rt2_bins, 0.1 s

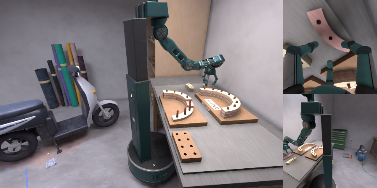R 549 -94 83, -1 0 -100, -4 -100 0, 73, tips 0 -44 152, 38 22 152, -39 23 152. Base. Camera -473 -957 573, 34 84 -43, 92 -39 -5

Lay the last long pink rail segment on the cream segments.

0 132 133 126 130 128 136 129 128 128 128 128 128 128 128 128 128 128 128 128
